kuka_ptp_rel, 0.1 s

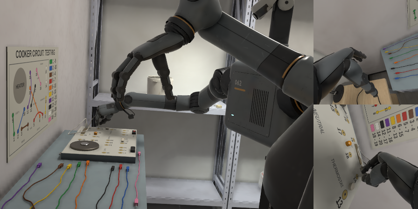R joints -16 59 24 75 67 -30 -48, 432 -804 64, 23 -55 -80, 97 10 21, 0, tips 15 38 123, 24 57 125, 6 45 63, -14 43 56. L joints 63 71 -31 124 71 -97 60, 547 184 372, 0 0 -100, -100 0 0, 96, tips 17 13 122, 29 -106 123, 6 -107 125, -18 -107 121. Torso joints 689. Base. Camera 769 811 468, -37 -91 -17, -93 36 8

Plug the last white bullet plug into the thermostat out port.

R: PTP_REL {A1 -0.39, A2 -0.55, A3 0.49, A4 0.35, A5 0.42, A6 0.86, A7 -0.63}
